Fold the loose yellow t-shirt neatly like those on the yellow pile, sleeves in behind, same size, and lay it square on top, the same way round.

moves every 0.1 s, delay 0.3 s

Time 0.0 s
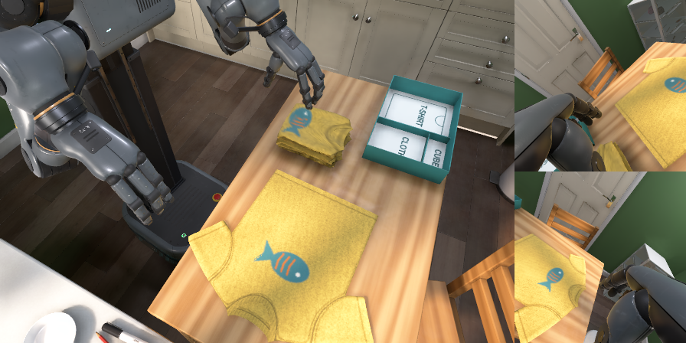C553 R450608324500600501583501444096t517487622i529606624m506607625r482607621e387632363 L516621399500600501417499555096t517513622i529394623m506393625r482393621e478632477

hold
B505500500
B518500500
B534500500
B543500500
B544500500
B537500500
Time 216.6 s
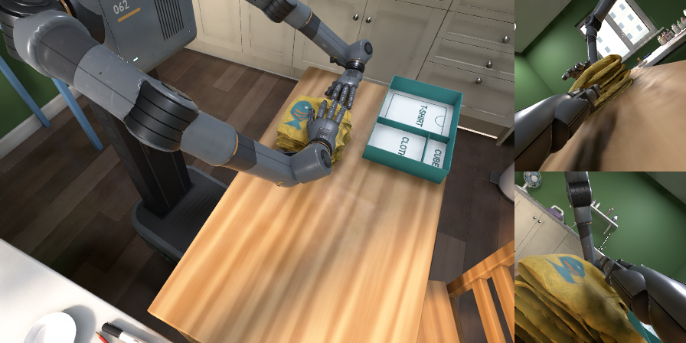C553 R544669408519586548533448579028t557603574i533643597m506653601r478644597e462589345 L568691463481584449529554579029t558397574i533357596m506347602r478356597e513621505

R508502515 L496500492
R508502515 L496500492
R507502514 L496499493
R504502509 L498496495
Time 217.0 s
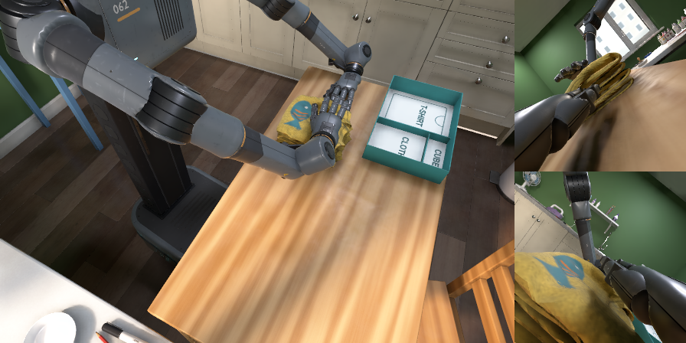C553 R547670415519586548532448579028t557603574i533643597m506653601r478644597e465591351 L566691460481584449529554579029t558397574i533357596m506347602r478356597e512620507

R501502502 L499493498m500503503
L499492499m500500499
R499501499 L500492500
R500501500 L500492500m500499498
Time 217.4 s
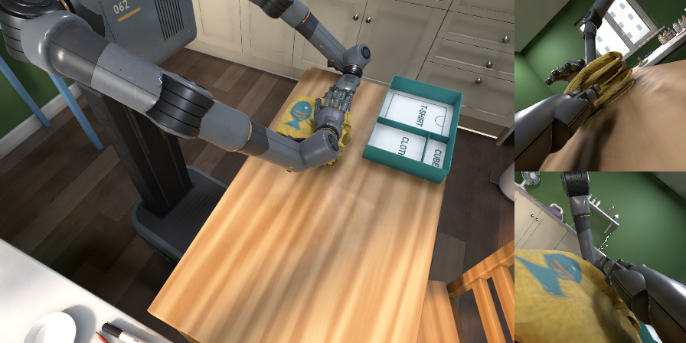C553 R550671420519586548532448579028t557603574i533643597m506653601r478644597e467594356 L564690457481584449529554579028t558397574i533357596m506347602r478356597e511620510

R500501500 L500493500m500499499
L500496500
L500498500
R500500500
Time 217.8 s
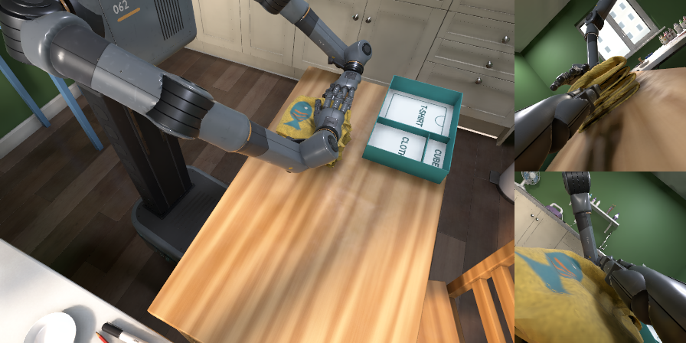C553 R550672420519586548533448579028t557603574i533643597m506653601r478644597e467594356 L564687457481584449529554579028t558397574i533357596m506348602r478356597e511618513

hold
hold
R500501500 L499498500
R500502500 L499497499
R499503500 L500496499
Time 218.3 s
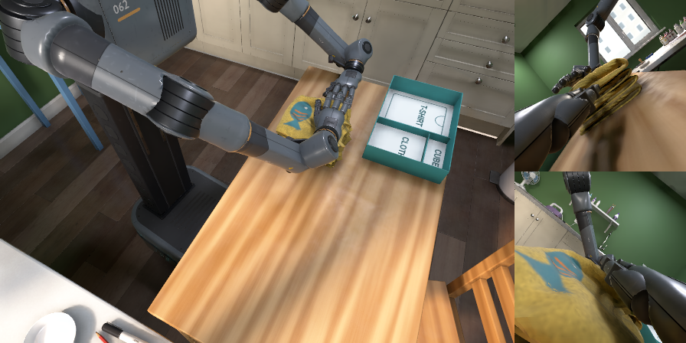C553 R550672420519586548533448579028t557603574i533643597m506653601r478644597e466594356 L564686456481584449529554579028t558397574i533357596m506347601r478356597e511617513

R499503500 L500496499
R500503500 L499495499
R500502500 L499496499
R500502500 L500496499
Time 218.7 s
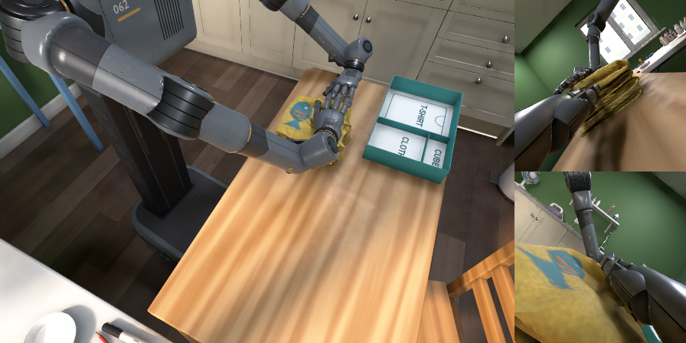C553 R550673420519586548533448579028t557603574i533643597m506653601r478644597e466595356 L564685456481584449529554579028t558397574i533357596m506347601r478356597e511616514

R500502500 L500496499
hold
hold
hold
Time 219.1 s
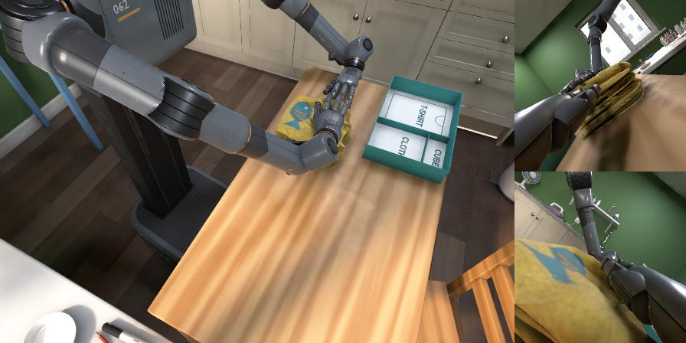C553 R550674420519586548533448579028t557603574i533643597m506653601r478644597e466596357 L564683456481584449529554579028t558397574i533357596m506347601r478356597e511615516

R500501500 L499499499
R500503500
R499503500 L499500499
R499502500 L499500499
R500502500
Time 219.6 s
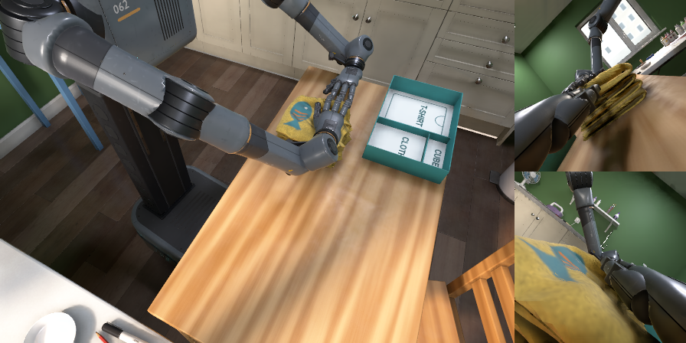C553 R550675420519586548533448579028t557603574i533643596m506653601r478644597e466597357 L564682455481584449529555579028t558397574i533357596m506347601r478356597e510615516

R500502500e498506500 L500499499
hold
hold
L499500500
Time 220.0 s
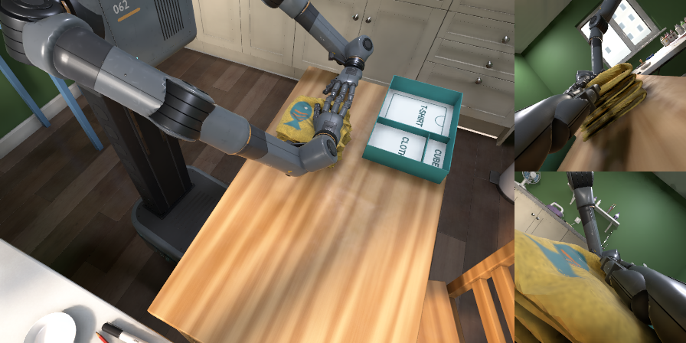C553 R550676420519586548532448579028t557603574i533643596m506653601r478644597e466598358 L564682455481584449529555579028t558397574i533357596m506347602r478356597e510615516

hold
R500501500
R501502500
R501503500500500500500m500499501 L500499499
R501503500501500499500
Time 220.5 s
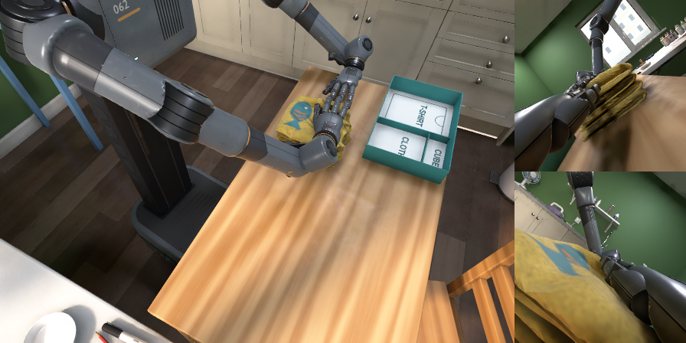C553 R550676420519585548532448579029t557603574i533643596m506653601r478644597e466599358 L564682455481584449528555579028t558397574i533357596m506347602r478356597e510615516

R501503501 L499499499
Rm500498502 L498499497m500498498
L498499496
R500501500m500497503 L498499495m500498497
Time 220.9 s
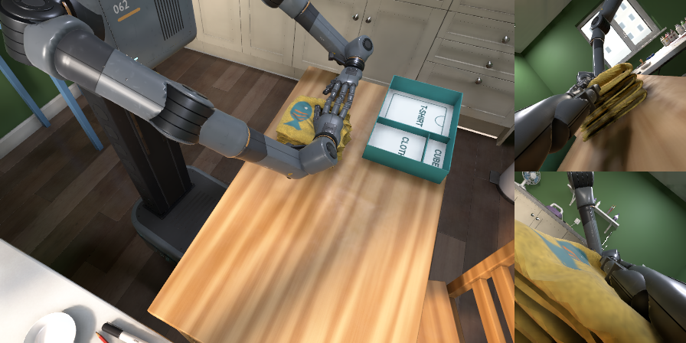C553 R551677420520585549532447578029t557603574i533643596m506654600r478644597e465601359 L564682455481584449528554579028t558397574i533357596m506348603r478356597e510615516

L497499494m500498497
L497499494
L498499495
L498499495m500497496
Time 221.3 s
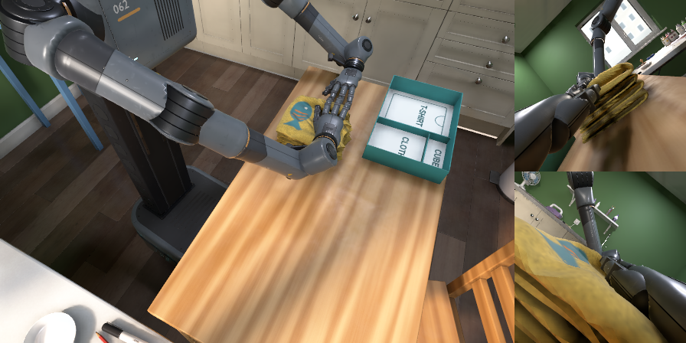C553 R551677420521584550532446578029t557603574i533643596m506654600r478644597e465601359 L563682453481584449528555579027t558397574i533357596m506349603r478356597e510615517

Rm500496504 L497499494m500496496
L497499494
Rm500496505r500499501 L498498494m500497496
Rm500498503 Lm500499498
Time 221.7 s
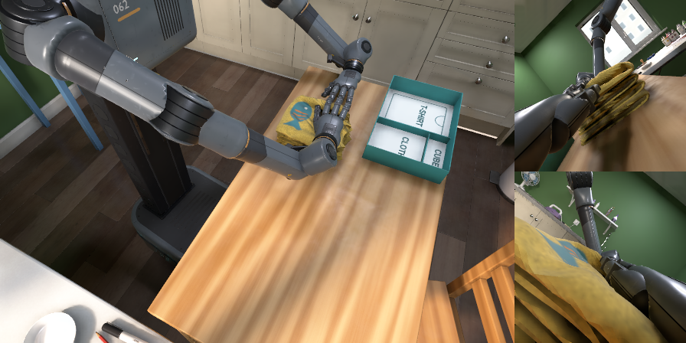C553 R551677420521584550531446578029t557603574i533643596m506654599r478644597e465602359 L562683451481584449528555579028t558397574i533357596m506348602r478356597e510615517

Rm500498503r500499502 Lm500501501
Rm500497504 Lm500501500
Lm500496494
Rr500500501
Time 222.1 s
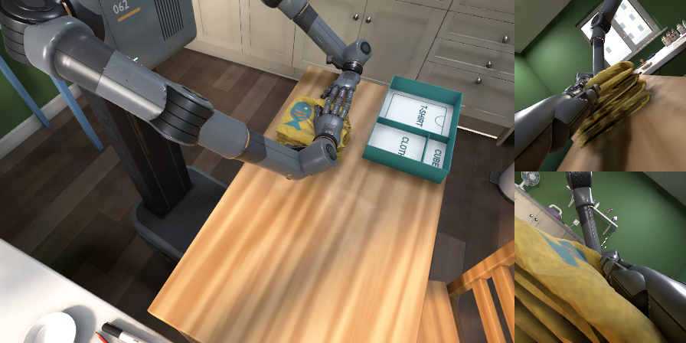C553 R551677420521584550532446578028t557603574i533643596m506652602r478644597e465602359 L561683450481584449528555579028t558397574i533358597m506348603r478356598e510615517

Rm500499501 Lm500494491
Lm500495492r500499498
Ri500499502m500499501 Lm500496492
Li500499499m500496492
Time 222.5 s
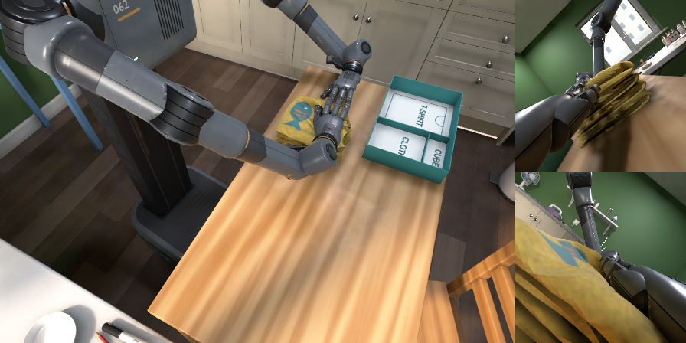C553 R551677420521584550532446578028t557603574i533643596m506652603r478645597e465602359 L561683450481584449528555579027t558397574i533358597m506349604r478356598e510615517

Lm500499496r500499499
Ri500501499 Lm500498495r500499499
Ri500502498m500494507 L500497498m500497495
R500502502m500494508r500501498 L499498497499500499500m500497495r500500501
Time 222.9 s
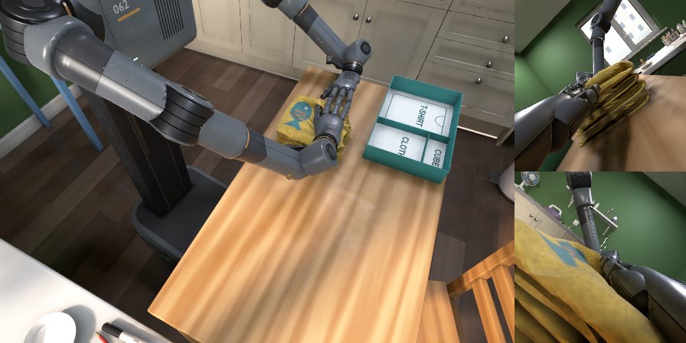C553 R551677420521584550531445578030t557603574i533643597m506656598r478645597e465602359 L561683450481584449528555579028t558397574i533357596m506347600r478356597e510615517

R500501502 L499498496498500500500
R500500502m500493509 L498498494498501500500r500501501
R500500503r500501498 L498497494498501500500m500497498r500500499
Rm500493508 L498497493r500500499
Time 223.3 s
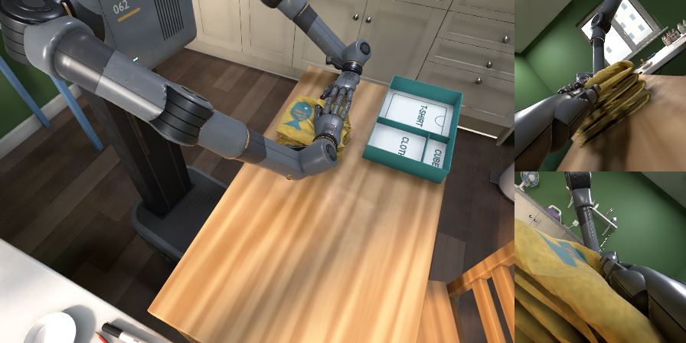C553 R551676420521583551531445577031t557603574i533644596m506657597r478644598e465602359 L561683450481583448528555579028t558397574i533357596m506347599r478355596e509615517

Rm500493508 L497498492
Rr500502498 L497498492r500500501
Rr500502497 L498497493m500499499
Rm500493507r500503496 L499497493500500499500
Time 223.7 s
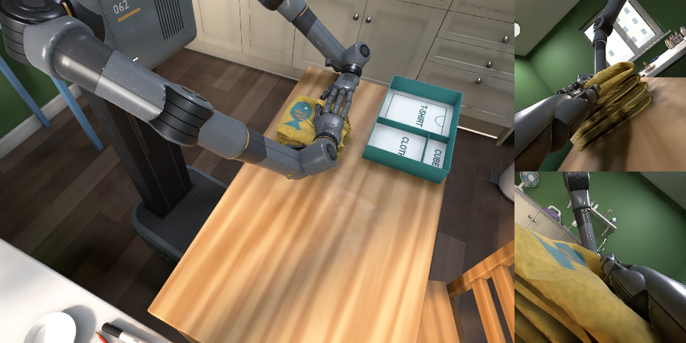C553 R551675420522583551531444577030t557603574i533643596m506655599r478643600e465601358 L560683448479581446527558577029t558397574i533357596m506346598r478356597e509617516

Rm500492508 L499498493i500501501m500499499r500500499
Rm500491509r500504495 L499498493m500499500r500498498
Rm500491509r500503497 L499497493
L498497493r500499498
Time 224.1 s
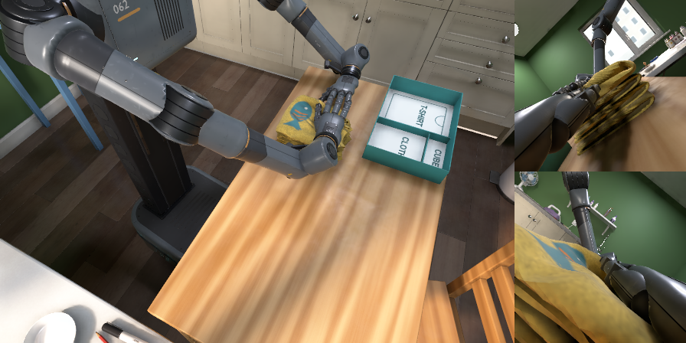C553 R551676420521584551532445577029t557603574i533643596m506654600r478643599e465601358 L559683445480581446527558577029t558397574i533357596m506346599r478356597e509617516

Rr500502497 L498498493m500500501r500498498
Ri500501498r500500499
Rr500499501 Lm500499499r500499498
Lr500498498
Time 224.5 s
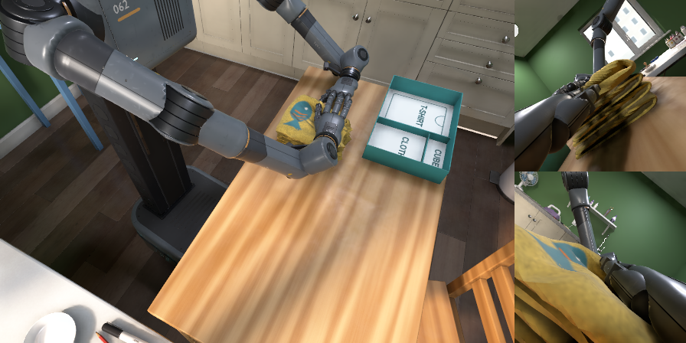C553 R551676420521584551532445577028t557603574i533643596m506652602r478645596e465601358 L558683443480581445528558576029t558397574i533358597m506346600r478356598e509617516

Rt501500500i500500499 Lm500500499
Ri500499500m500495506 Lr500499498
Ri500501499 Li500500499m500499499r500498498
Lm500500499
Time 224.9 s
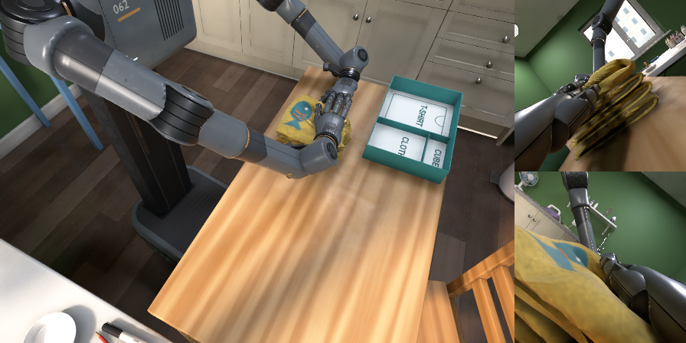C553 R551676420521584551532445577027t558603574i533643597m506651603r478645597e465601358 L558683442480581445527558576029t558397574i533358597m506346601r478356598e509617516

Rt499500500i500501497m500495506 Li500499499r500499498
Ri500500498m500495505 Li500501501m500499498r500498498
Ri500500498m500495505 Li500501501m500499499
Ri500501497m500495505 Li500499500r500499498
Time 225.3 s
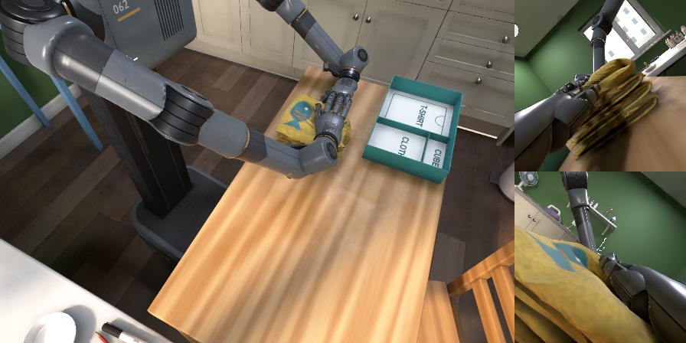C553 R551675420521584551532445577028t559603574i533644596m506652603r478644597e465601358 L558683442480581445527558576028t558397574i533358596m506347602r478356597e509617516

Ri500501497m500495505 Li500500501r500498498
Ri500501496 Li500499499
Ri500503494 Lr500499498
Lr500498498
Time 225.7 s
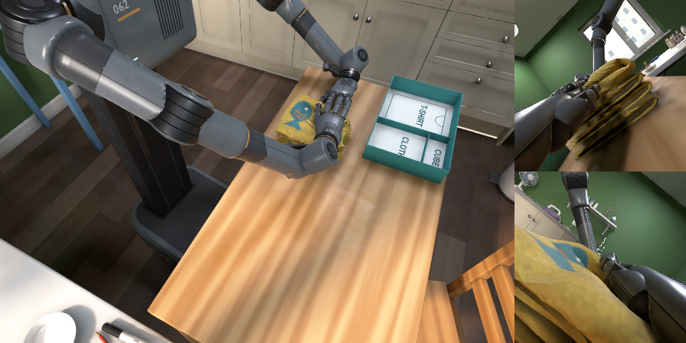C553 R551676420521584551532445577028t558603574i533642597m506652602r478644597e465601358 L558683442480581445528558576028t558397574i533357596m506347601r478357598e509617516

Ri500500501
Ri500498504 Lr500499498
Lr500498498
R499502502
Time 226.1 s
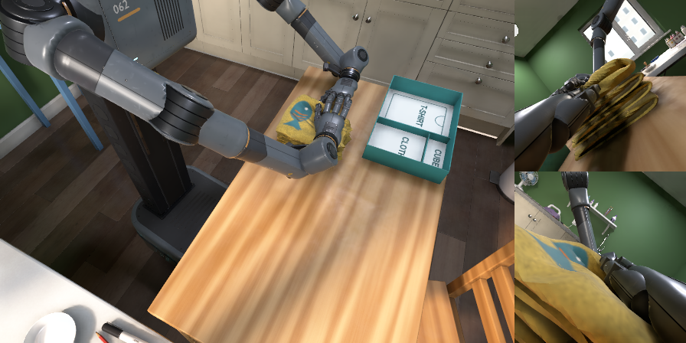C553 R551676420521584550532445577029t558603574i534645592m506653601r478644597e465601358 L558683442480581445528558576028t558397574i533357596m506347601r478356598e509617516

R499500501m500495505 L501498500r500499498
R498498501497499501500 L502498501i500501501r500498498
R498497500 L502498502
R498496499497499501500m500496505 L502498503501500499500r500499498
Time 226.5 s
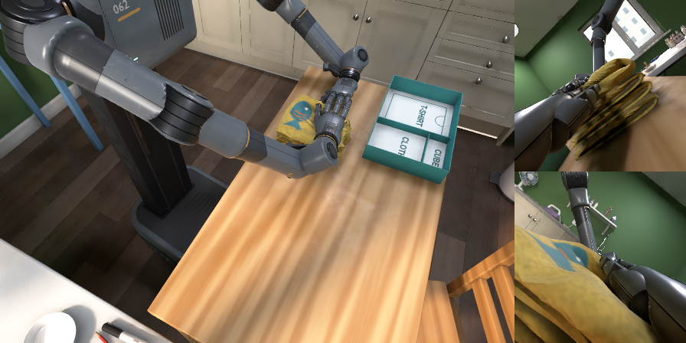C553 R551676420521584550532445577028t558603574i533643596m506652602r478644597e465601358 L558683442480581445528558576028t558397574i533357596m506347601r478356597e509617516

R497496497m500496505 L503498505r500498498
R497496495498500501500m500497504 L503499507501500500500
R497495494498500501500m500497503 L503499507502500500500r500499498
R497495493m500497503 L503499506r500498498
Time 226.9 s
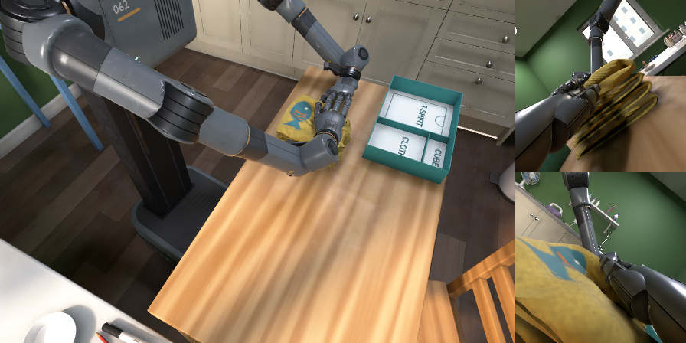C553 R551674420520585548532448579028t558603574i533643597m506652603r478644597e466598357 L558682443481582446529557577028t558397574i533358597m506347601r478357599e509617516

R497496495m500497503 L502499506501500500500
R497495495499500501500m500499501 L502500506r500498497
R497495494498500501500m500502498 L503500506501500500500r500498498
R497495493m500504495 L502500505
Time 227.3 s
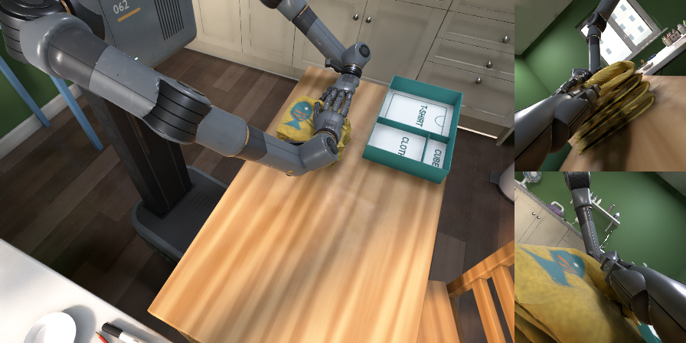C553 R549672417519586547533450580027t558603574i533643597m506649605r478644597e465595354 L560682446481583448529556578028t558397574i533358597m506347601r478357599e509616517

R494496488498500501500 L501500503r500499498
R491496483498499501500m500502497 Lm500500501r500498498
R490497480497500501500 L500500500
R490497480497500501500 Lr500499498
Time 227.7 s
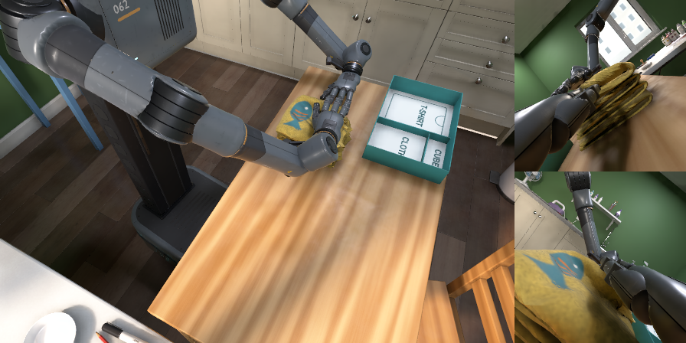C553 R548670414518588545533452581028t558603574i533643597m506651603r478644597e465592351 L561682448481584449529555579028t558397574i533358597m506347601r478356598e510615517

R490497480498500501500 Lr500498498
R490497481498500502500
R494498489 Lr500499498
Lr500498498
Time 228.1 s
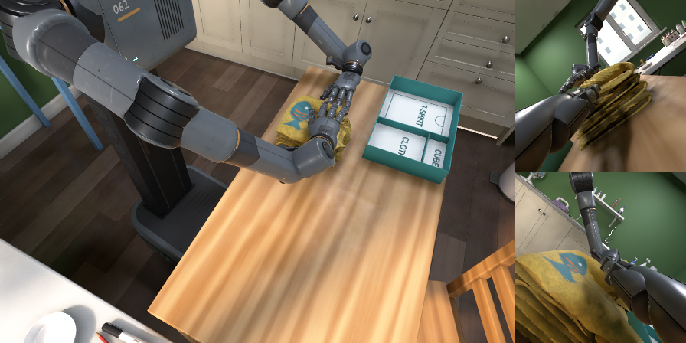C553 R544669406517590541534456583028t558603574i533643597m506652601r478644597e462587345 L561682448481584449529555578028t558397574i533358597m506347602r478357599e510615517

hold
Lr500499498
R499501500 Lr500498498
R499503500 L499500500
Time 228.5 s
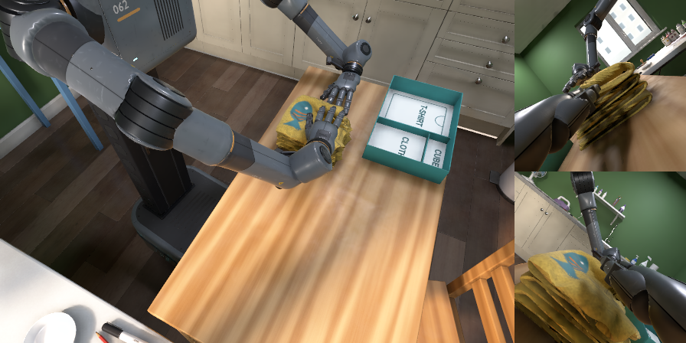C553 R542668402516590540535457584028t558603574i533643597m506652601r478644597e461584341 L561682448481584449529555579028t558397574i533358597m506347602r478357599e510615517

R500506499499500500500 Lr500498497
R500507500 Lr500498498
R499507500
R500507500 L500501500r500499498
